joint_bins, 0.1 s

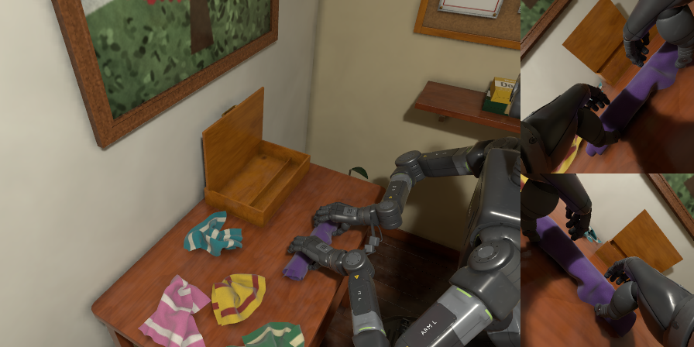R joints 54 24 -86 117 -12 -88 75, 463 -7 32, 47 -5 -88, 87 20 46, 57, tips 15 11 125, 21 82 126, 4 83 125, -13 83 122, -28 84 110. L joints 44 53 -70 124 -5 -53 63, 479 143 33, 47 -4 -88, -81 38 -45, 57, tips 15 -11 124, 21 -82 125, 4 -83 125, -12 -83 122, -28 -85 109. Torso joints 263. Camera 237 894 982, 37 -69 -62, -88 -47 0

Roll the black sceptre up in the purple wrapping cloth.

127 128 128 129 127 128 129 150 128 128 128 128 128 128 128 128 128 128 128 128 128 128 128 128 128 128 128 127 128 128 152 128 128 128 128 128 128 128 128 128 128 128 128 128 128 128 128
